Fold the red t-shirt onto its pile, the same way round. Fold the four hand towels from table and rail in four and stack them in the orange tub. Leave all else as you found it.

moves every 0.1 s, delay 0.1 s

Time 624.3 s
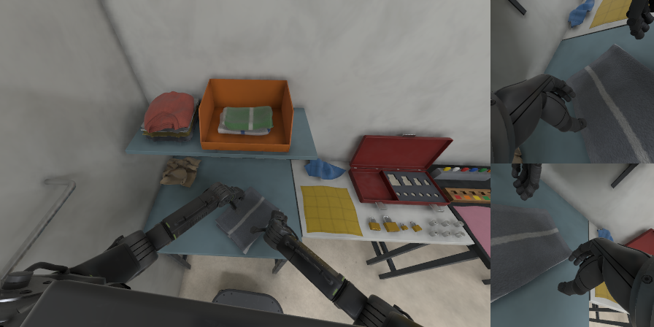C550 R529687320500600501532499595045t512511605i518568605m503568606r489568602l477570592e570625243 L493685344495600493440491421045t513489604i518432605m503432606r490431602l476430592e433617277 E507550

R481525505500514500500 L498527514504518496500
R481527505500513500500t500499500r500501500 L498529513505517496500i500499500
R483525504500512500500 L499527511505514496500
R486520503500509500500 L498522509504511497500
R491513501 L499514505
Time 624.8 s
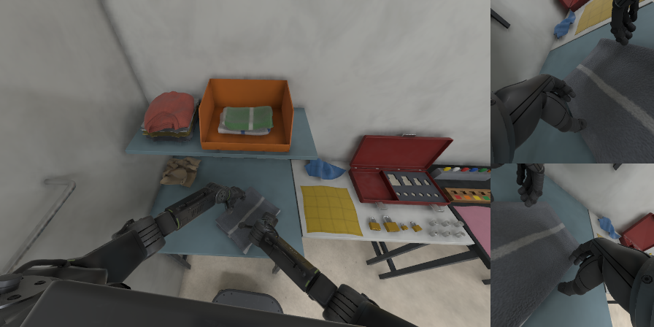C550 R522696323500600500549500587046t512510605i518568605m503569606r489569602l477571592e556626248 L493696350500600499423499437046t513490604i518431605m503432606r490431602l476430592e440614284 E507550

hold
hold
L501499499501501500500
hold
hold
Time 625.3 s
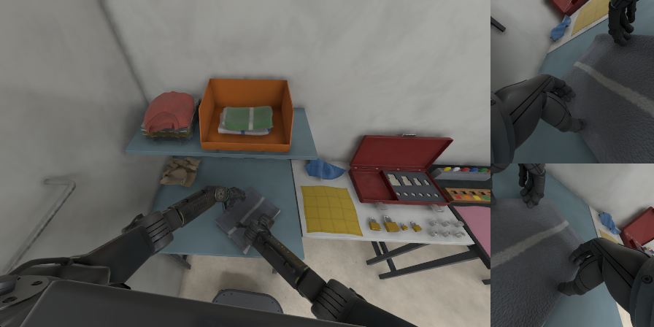C550 R520699323500600500552500586046t512510605i518568605m503569606r489569602l477571592e553625249 L492699351501600500420501440046t513490604i518431605m503432606r490431602l476430592e442613286 E507550

L500499499
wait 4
R501500499 L501499498
R502500499
hold
L501499498
hold
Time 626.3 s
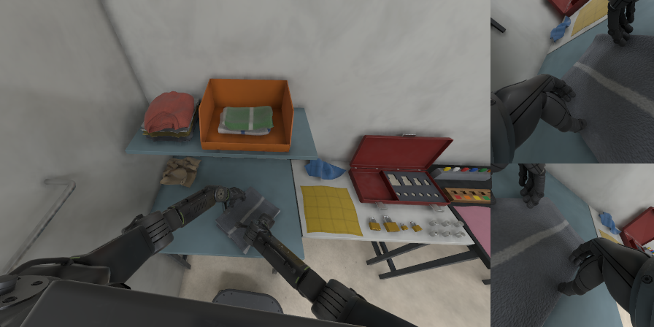C550 R520699323500600500551500586046t512510605i518568605m503569606r489569602l477571592e554625249 L493699351501600501420501440046t513490604i518431605m503432606r490431602l476430592e442613285 E507550

hold
R499502500500501500500 L500502498
R498505501 L500505498499500501500
L500505498
R499503500 L500503498
R500501499501500500500
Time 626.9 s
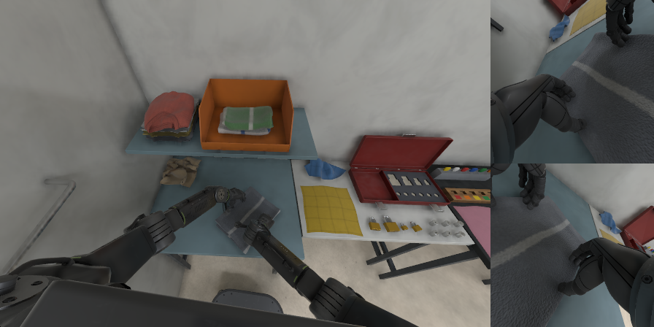C550 R520700323500600500552500585046t512510605i518568605m503569605r489569602l477571592e552625249 L493700351500600500420500440046t513490604i518431605m503432606r490431602l476430592e444613286 E507550

R500500499
hold
hold
Rr501500500
R500501499 L501500499
L501501499
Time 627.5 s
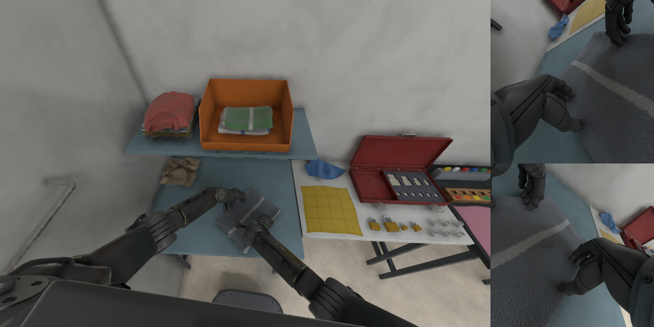C550 R520701323500600500552499585046t512510605i518568605m503569605r490569602l477571592e552625249 L493701351500600500420500440046t513490604i518431605m503432606r490431602l476430592e444614286 E507550

R500501499 L500502499
L500502499
R500502499 L500502499m501499500
Rm500501500
L500502499
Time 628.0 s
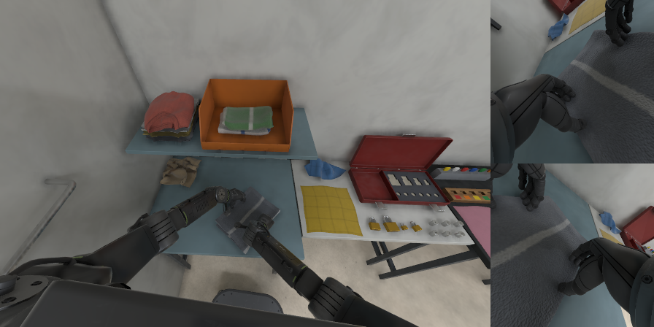C550 R520701323500600501552499585046t512510605i518568605m503568605r490569602l477571592e552625250 L493701351500600500420500440046t513490604i518431605m503432605r490431602l476430592e445613286 E507550

R500501500 Li499500500m500499500
hold
R500501500t501502500i500498500m500498500r499498500l500498500 L500501498t499498500i500502500m500501500r500502500l501502500
Rt501507499i500496500r499494500l500494500 Lt500493500i500504500r500506500l501506500
R500502500t501514498i499493499m500496499 Lt501486499i500507500m500503500
Rt501519496i499490498m500495499r500494500l500495500 Lt501480497i500510499m500505500r500505500l500504500
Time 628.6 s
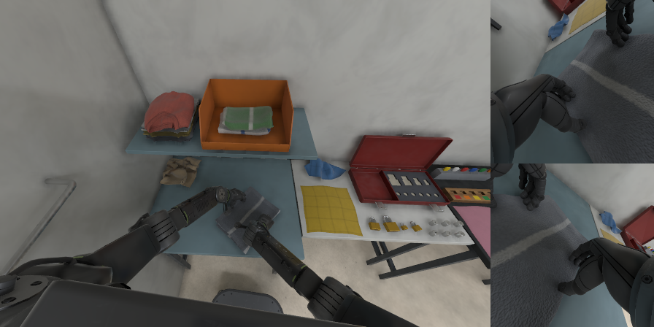C550 R520701324500600500552499585043t512512605i518567605m503567605r489567602l477569592e552625250 L493702351500600500420500440044t513489604i518432605m503433605r490433602l477432592e445613287 E507550

Rt501512498i500492499m500495500r500495500l500495500 L499502498t501484497i500509499m500506500r500504500l500503500
Rt500505500i500495500r500495500l500495500 Lt500492498i500507499m500506499r500505500l500505500
R501501498t500498501m500497500r500495500l500495500 Lt500499500m500505500r500506500l500506500
Rm500497500r500495500l500495500 Lt500503501m500503500r500505500l500505500
R500502499t500497501 L499502498t500504501i500502500
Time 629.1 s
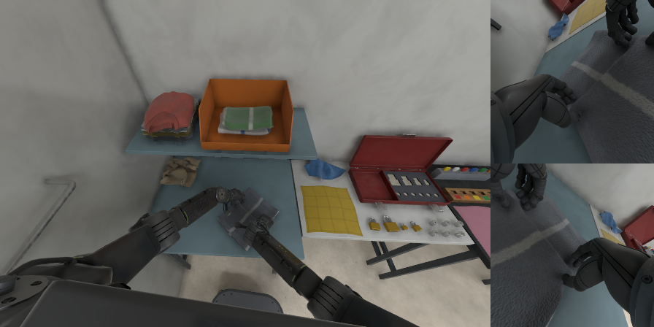C550 R520702324500600501552499585022t513526603i518559605m503562605r489559602l477560592e551625250 L493702351500600500420500440021t513473602i518440605m503439604r490441602l477440592e446613286 E507550

R500502499t499497501i500499500l500497500 Lr500502500l500502500
Rt499497501r500499500 Lt499504501r500502500l500502500
Rr500499500 Li500501500
Lt499503501m500500501
Rt500496500i500501500m500500501r500502500l500502500 Lt500504501i500499501m500499501r500498500l500498500
Rt500493501i500504501m500503501r500507500l500507500 Lt500507501i500497501m500497501r500493500l500493500
Rt500491501i500506501m500504501r500510500l500510500 Lt500508501i500495501m500495501r500491500l500490500
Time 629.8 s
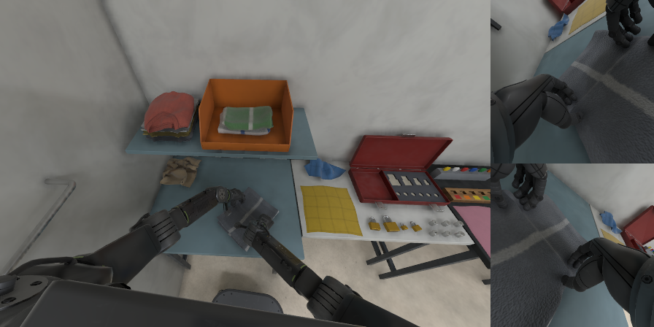C550 R520702324500600501552499585024t513523604i518559605m503560605r489555602l477556592e551625250 L493702351500600500420500440024t513477604i518441605m503441605r490445603l477444592e446613287 E507550

Rt500491501m500505500 Lt500508501i500495500r500492500
Rt500492501i500506500r500505500 Lt500507501i500494500m500495501
Rt500493500i500505500m501504500 Lt500507500m500495500
Rt500493500i500505500 L500501499i500495500
R501502499 Lt499506500
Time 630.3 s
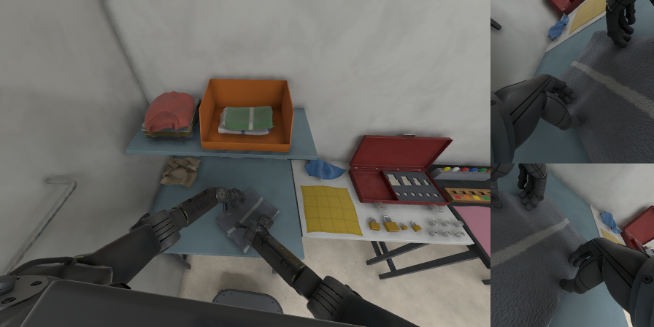C550 R520702324500600501552499585035t513516604i518564605m503564605r489565602l477566592e551625251 L493702351500600500420500440035t513484605i518437605m503437605r490435603l477434592e446613287 E507550

Rt500494500 Lm500497501
Rt500499500i500499500m500499500r500498500l500499500 L500502498t499500500i499500500m500500501r500502500l500501500
Rt501506500i500497500r500494500l500495500 Lt500495500i500501500r500505500l500505500
R501502499t501514498i500493499m500497499 Lt501488499i500505500m500502500
Rt502519496i500491498m500496499 Lt502481496i500508499m500503499
Rt501517496i500491498m500495499r500498500l500497500 Lt502482496i500510499m500505499r500502500l500502500
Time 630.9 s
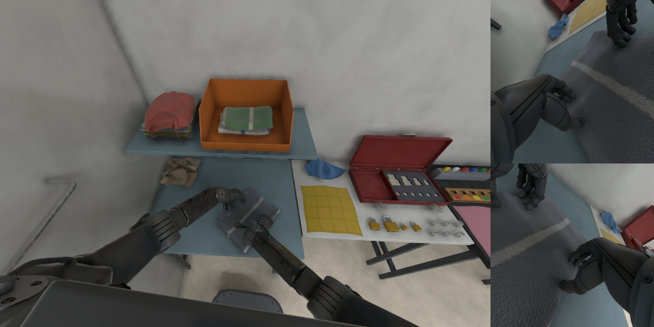C550 R520702324500600501552499585029t513520604i518562605m504563604r489560602l477562592e551625251 L493702351500600500420500440033t513482604i518437605m503436605r490439603l477438592e446613287 E507550

Rt501512497i499492499m500495500r500497500l500497500 Lt501486496i500509498m500505499r500503500l500503500
R500502498m500495500r500497500l500496500 L499501498i500508499m500505500r500504500l500504500
Rt500505499i499494499m500495500r500496500 Lt500494499i499507499m500504500r500504500l500504500
Rt500505499i500493499m500495499r500496500l500496500 L498501498i499507499m500504500r500504500l500503500
Rm500495499 L498502498t500494499m500504500l500503500
